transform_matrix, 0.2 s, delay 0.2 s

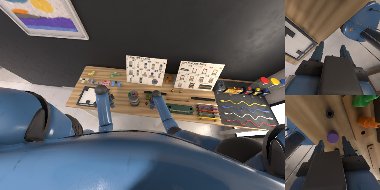R 447 -55 62, 0 0 -100, 93 -36 0, 60. L 362 306 201, 0 0 -100, -78 -62 0, 56. Base. Camera 93 8 947, 46 6 -89, 13 -99 0
right matrix: 0.364 0.932 -0.003 0.447 0.932 -0.364 0.003 -0.055 0.001 -0.004 -1.000 0.062; gripper: 0.060
left matrix: 0.621 -0.784 -0.001 0.362 -0.784 -0.621 -0.001 0.306 0.000 0.002 -1.000 0.201; gripper: 0.056
base: 0.000 0.000 0.000

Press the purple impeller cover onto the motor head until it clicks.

right matrix: 0.364 0.932 -0.003 0.447 0.932 -0.364 0.003 -0.054 0.002 -0.004 -1.000 0.037
